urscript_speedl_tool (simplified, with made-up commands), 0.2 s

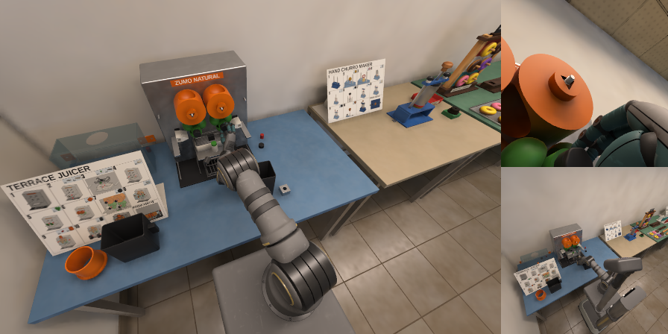R -112 545 669, -35 0 94, 59 -78 22, 24, tips 13 21 104, 18 57 106, 4 57 105. Base. Camera 785, 0 77 64, 100 0 0

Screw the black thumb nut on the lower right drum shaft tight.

speedl(in_tool([-0.002, -0.001, 0.002, 0.00, -0.01, 2.09]), a=5)
rq_move(227)
set_thumb([0.001, -0.001, 0.005])
set_index([0.002, 0.001, 0.003])
set_middle([-0.005, 0.003, 0.003])
set_base([0.000, 0.000, 0.00])
